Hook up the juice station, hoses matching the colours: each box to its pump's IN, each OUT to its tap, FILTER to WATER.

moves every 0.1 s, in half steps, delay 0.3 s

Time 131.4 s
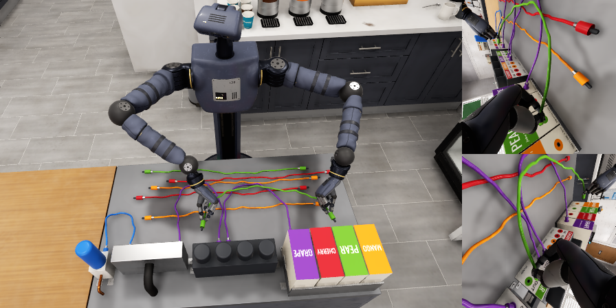C552 R468773383479568430596528498000t516540624i516557626m507546562r490543555l478542550e396693450 L593773391527570434596477515000t515455622i515438627m507455562r489457556l478458550e622715499

R504530472504498494500t502523490i505474488e503558492 L501528469503500512500
R500516485t501520492i504477490e501532497 L501516484499500507500
Re500510500
R501498502m500500501r500500501
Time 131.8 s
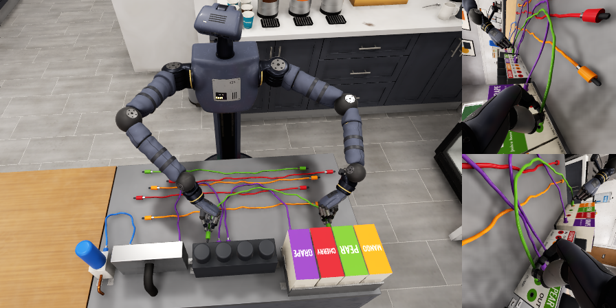C552 R472781375489577437598519506000t516540624i516557626m507546562r490543555l478542550e400700447 L592781383510579439600493506000t515455622i515438627m507455562r489457556l478458550e615722487

hold
hold
R503496497 L497492495
R507492492 L498486490
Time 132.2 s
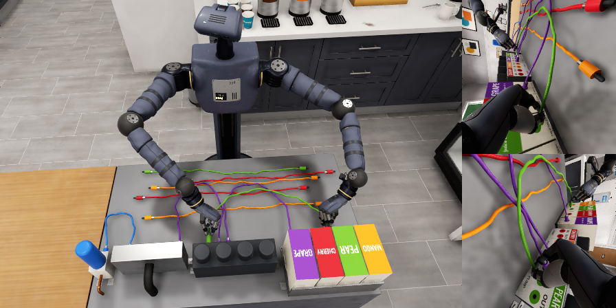C552 R472783373490577437598518506000t517539624i518557626m507546562r490544555l478542550e401704446 L592783381507579438600496506000t515455622i515438627m507455562r489457556l478458550e613724485

R507492490 L498490490
R503496492 L500498491
R498500492 L500500491
R498502490 L500500491
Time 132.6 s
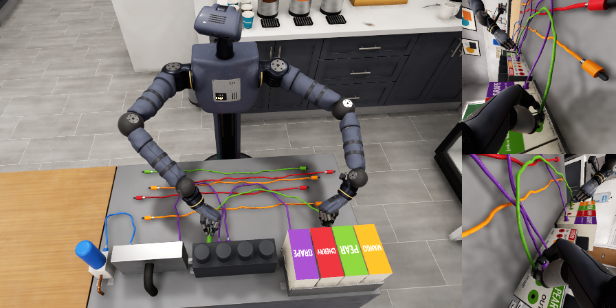C552 R473782372490577437598518506000t517539624i518557626m507546562r490544556l478542550e401704446 L592782380507578438600496506000t515455622i515438627m507455562r489457556l478458550e613724485

R498500490 L502500490
R500500491 L502500490
R498502492 L506504493
R497504488t501525489i503472487 L507508492
